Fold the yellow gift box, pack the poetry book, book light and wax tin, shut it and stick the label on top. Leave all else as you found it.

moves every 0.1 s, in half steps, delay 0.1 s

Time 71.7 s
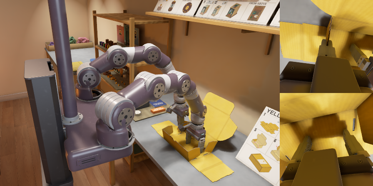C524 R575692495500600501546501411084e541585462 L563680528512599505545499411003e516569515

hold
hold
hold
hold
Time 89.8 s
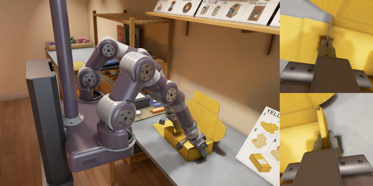C524 R584689479546586522541502409017e524585440 L560684526533592523547505412003e504573506

hold
hold
hold
hold
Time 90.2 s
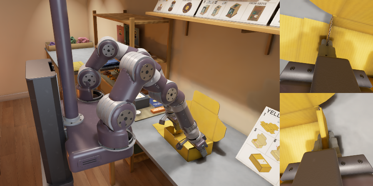C524 R584689479546586522541501409015e524585440 L560684526533592523547505412003e504573506

R499504503494502492510
R499500503492506486492
R500502504494506490474
hold
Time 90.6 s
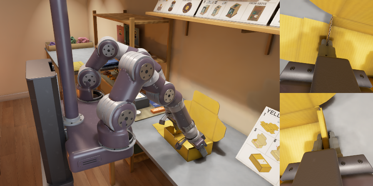C524 R584689479550585519539497408016e521586440 L560684526532592523547505412003e504573506

R502504506
hold
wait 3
R501510502496504495507
R499514498e497512508
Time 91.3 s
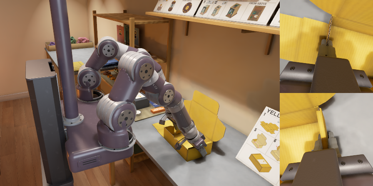C524 R584689479550585519540498408014e521587440 L560684526532592523547505412004e504573506

R499516498e499512507
R497514499497502497507e495514504
R498514496494506496500
R502516495490508496500
